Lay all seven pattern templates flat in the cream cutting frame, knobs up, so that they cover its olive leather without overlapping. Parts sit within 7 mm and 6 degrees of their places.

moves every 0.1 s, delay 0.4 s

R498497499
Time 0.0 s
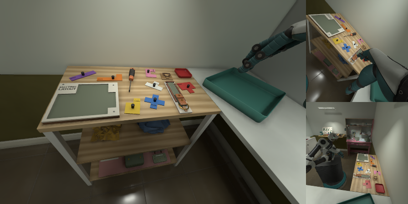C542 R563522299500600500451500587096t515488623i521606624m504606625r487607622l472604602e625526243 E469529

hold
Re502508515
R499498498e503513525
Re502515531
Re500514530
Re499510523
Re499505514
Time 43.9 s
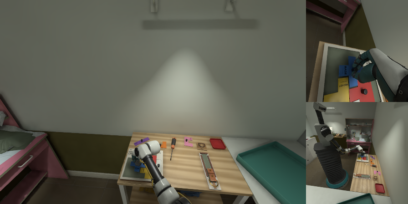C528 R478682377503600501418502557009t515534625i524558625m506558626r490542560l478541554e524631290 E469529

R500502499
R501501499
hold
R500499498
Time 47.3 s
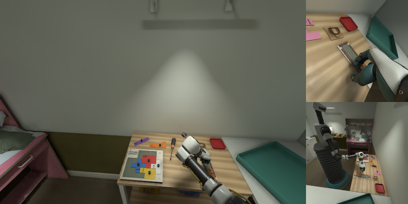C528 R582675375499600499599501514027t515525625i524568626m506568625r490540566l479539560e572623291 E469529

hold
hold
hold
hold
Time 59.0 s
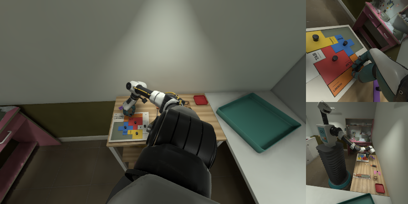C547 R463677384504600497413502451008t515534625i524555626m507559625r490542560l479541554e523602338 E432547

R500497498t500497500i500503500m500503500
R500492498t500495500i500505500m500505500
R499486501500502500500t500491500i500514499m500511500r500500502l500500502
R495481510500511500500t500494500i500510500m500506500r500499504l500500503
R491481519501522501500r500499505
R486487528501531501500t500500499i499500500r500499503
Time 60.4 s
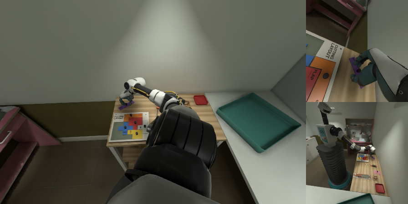C547 R452670406500600498405501531027t515525624i523568626m507568625r490540566l478540558e520602338 E432547

R500502499
hold
R500498498501500500500
hold
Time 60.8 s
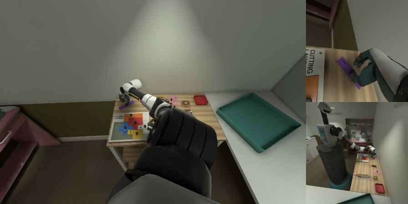C547 R449675412500600499415500553027t515525624i523568626m507568625r490540566l478539559e512606335 E432547

hold
hold
hold
R501498498
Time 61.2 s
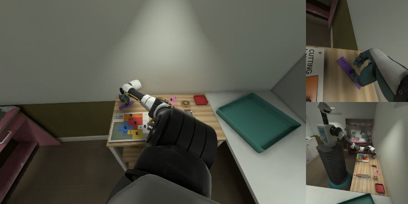C547 R449675412500600500415500553027t515525624i523568626m507568625r490540566l479539559e512606335 E432547

hold
R501497498
hold
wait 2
R501505499t500504501i500494500m500495500
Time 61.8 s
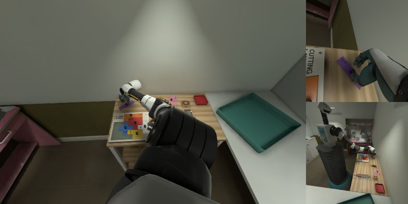C547 R449675412500600500415500553027t515525624i523568626m507568625r490540566l479539559e512606335 E432547

R502511499
R501512499t500504500i500494500m500495500
R501507499t500506500i500493500m500495500
R500503498t500506500i500494500m500495500
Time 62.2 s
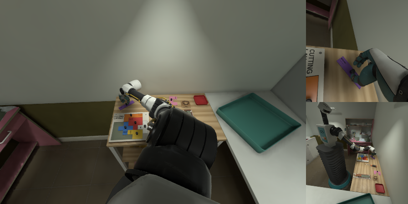C547 R449675412500600500415500553025t515526624i523566626m507567625r490540566l479539559e511606335 E432547

Rt500505500i500493500m500495500
Rt500501500i500493500m500495500
Rt500505499i500497499m500498499
Rt501511497i499497498m499497498r500500498l500500498
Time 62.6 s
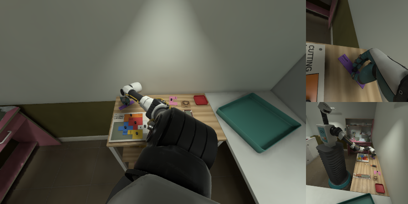C547 R450680412500600500415500553011t515533625i524558626m507560625r490540566l479539559e509606334 E432547

Rt501516495i498496497m499495497r500500497
Rt502514495i499498497l500500497
Rt502510497m500496498r500500497
R501496499t501508498m500496498r500500497l501501498
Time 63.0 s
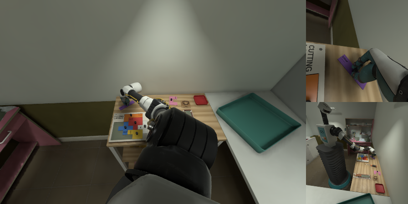C547 R450680412500600500415500553008t515533625i524553626m506558625r490540565l479539559e508606334 E432547

R501491499t500506499i499496499r500500497l501501498
R501483497t500505499m500497499r500500497l500500498
R501473490500502500500i500497499r500501498l500500498
R502466481500505500500t500505498i500498499
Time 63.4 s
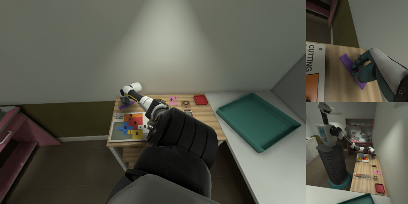C547 R450680412500600500415500553007t516535624i524555625m506559625r490540561l479540556e508606334 E432547

R502472465500508500500
R502484451500511500500r499501501l500500501
R501493442499514501500
R501497438499515501500
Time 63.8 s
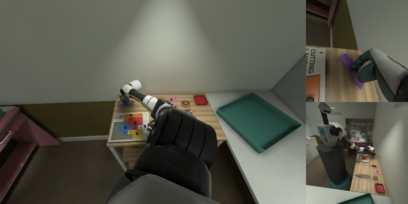C547 R450671409500600500417500555008t515534625i524555625m506559625r491541559l479540553e519606334 E432547

R501499439499514500500
R501500440499514500500
R500500441500514500500t499504499
R500500440500514500500i499499500
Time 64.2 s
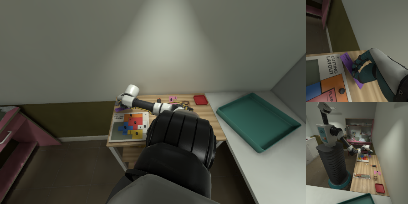C547 R450667388500600500428500569008t515534624i524555625m506559625r490542560l478540554e536609327 E432547

R501499440500515500500
R501500441499514500500
R501507449499512499500
R500514461500509499500
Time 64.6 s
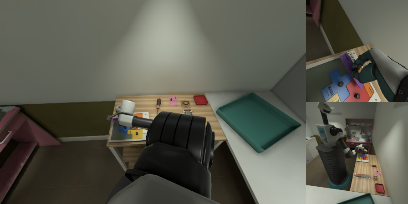C547 R451667363499600500443499582008t515534624i524555625m506559625r490542560l478540554e539621310 E432547

R499518477500505499500
R499516491500502500500
R500510499
hold
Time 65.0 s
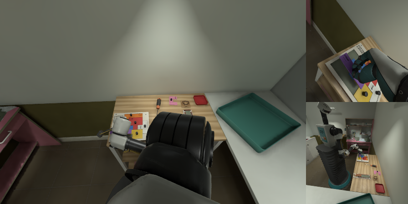C547 R452670344500600500459500591008t515534624i523555626m506559625r490542560l478540554e533631284 E432547

hold
hold
hold
hold
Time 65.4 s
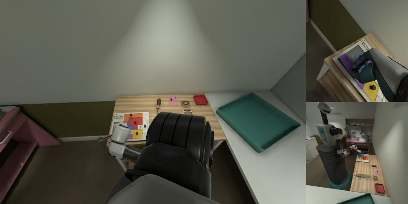C547 R452674341500600500460500592008t515534624i523555626m506559625r490542560l478540554e532631280 E432547

R498499500
R497500501
hold
hold
hold
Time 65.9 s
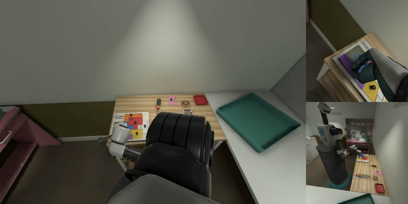C547 R452674341500600500460500592008t515534624i523555626m506559625r490542560l478540554e532631280 E432547

R500499500500498497500
R500500500500497495500
R499502500
R499503499
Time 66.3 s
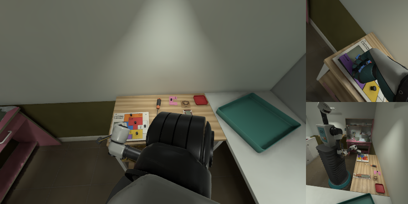C547 R451675341500600500460500592008t515534624i523555626m506559625r490542560l478540554e531631280 E432547

R500503499
R500503499
hold
R499500498
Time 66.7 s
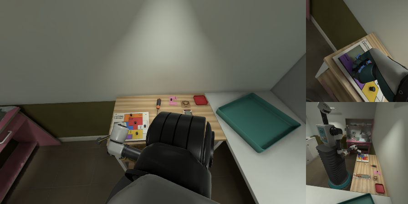C547 R452676342504600500458502591008t515534624i523555626m506559625r490542560l478540554e530632280 E432547

R499500498
R499500499
hold
hold
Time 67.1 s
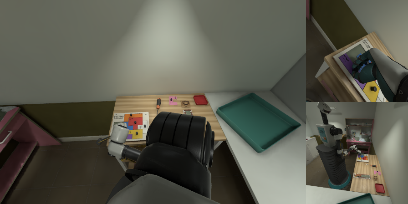C547 R452677341504600500458502591008t515534624i523555626m506559625r490542560l478540554e530632280 E432547

R500500500t500502499m500498499
Rt499500500i500499500m500499500
Rt500498500i500502500m500502500
R499498499t500496500i500505500m500505500
R499491499t500491500i500514500m500510500r500499502l500500501
R500483501500501500500t500494500i500512500m500507500r500498503l500500502
R509480515500505500500i500507500r500499504l500500503
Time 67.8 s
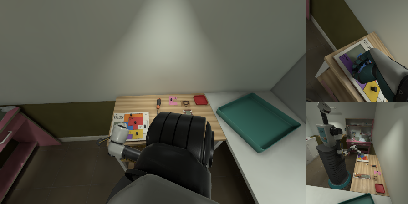C547 R452677342504600500458501591009t515533624i524555626m506559626r490542560l478540554e530632280 E432547

R520482530500511500500r500499503l500500502
R529489543500516500500r500500502l500500502
R533495548500518500500r500500502
R536498550500519500500
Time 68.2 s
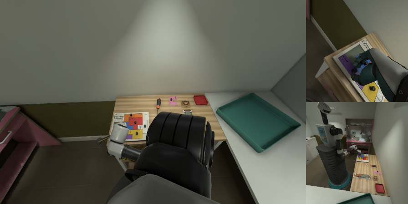C547 R452673342504600500459502591027t514526624i523568626m506568625r490540562l478540556e531631283 E432547

R537498549501519500500
R537498547501519500500l501499501
R538498546501520500500
R539498546501520501500
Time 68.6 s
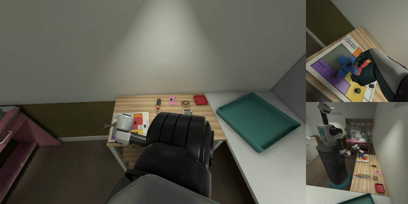C547 R464670360503600499480502598028t515526624i523568626m506568625r490540565l478540558e543621305 E432547

R541498544501519501500
R543498543500519500500
R545497541500520500500
R546497539501520500500
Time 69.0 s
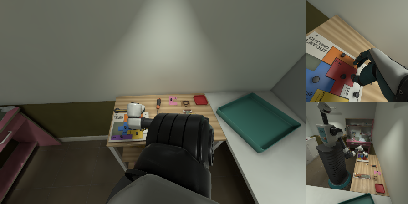C547 R480670379502600499508501600028t515526624i523568626m506568625r490540566l479539559e551605323 E432547

R547498538501520500500
R549498536501519500500
R549497534501519500500
R551497533501519499500
